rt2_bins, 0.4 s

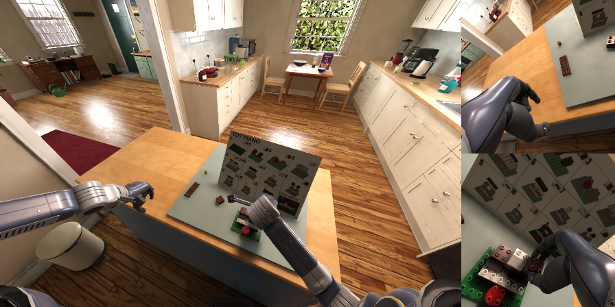R 432 -122 957, 0 0 -100, 91 -41 0, 25, tips 14 26 124, 24 65 125, 5 66 125, -10 43 56, -22 42 51. L 446 321 1011, 0 1 -100, -99 14 0, 25, tips 14 -19 124, 15 -75 125, 6 -43 74, -10 -41 66, -21 -40 59. Base. Camera 117 0 1555, 75 -1 -66, -1 -100 0

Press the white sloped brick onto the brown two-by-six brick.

0 127 127 128 128 128 128 228 128 128 128 128 128 128 128 128 128 128 128 128 128 128 128 128 127 128 128 128 128 189 128 128 128 128 128 128 128 128 128 128 128 128 128 128 128 128 128 128
